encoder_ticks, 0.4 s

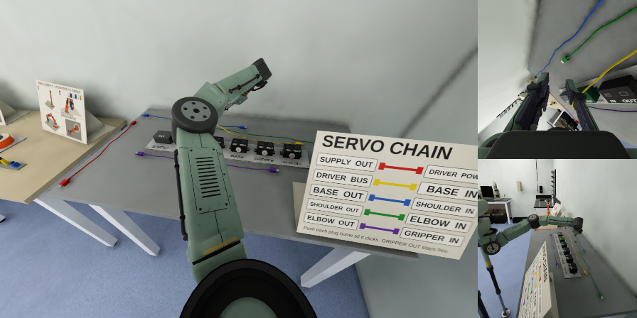R joints -31 109 101 60 -66 -95 27, 933 185 147, 24 69 -68, -69 -37 -62, 30. Torso joints 619. Base. Camera 237 10 502, 71 9 -70, 12 -99 0
1693,3292,3202,2727,1302,963,2359,30,619,0,0,2048

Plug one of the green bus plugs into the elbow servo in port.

1769,3244,3290,2639,1366,968,2501,30,619,0,0,2048
